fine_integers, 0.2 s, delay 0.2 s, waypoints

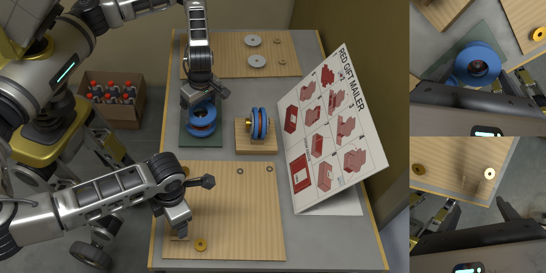R 481 -198 142, 0 0 -100, 76 -65 0, 81. L 409 166 101, 0 0 -100, -50 -86 0, 98. Base. Camera 665 -483 909, -21 56 -80, 94 35 0
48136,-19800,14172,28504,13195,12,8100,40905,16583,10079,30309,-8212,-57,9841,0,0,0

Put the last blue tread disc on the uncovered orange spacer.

48119,-19744,14235,28503,13195,13,8100,40950,16622,8243,30043,-9129,-60,8859,-2,3,1
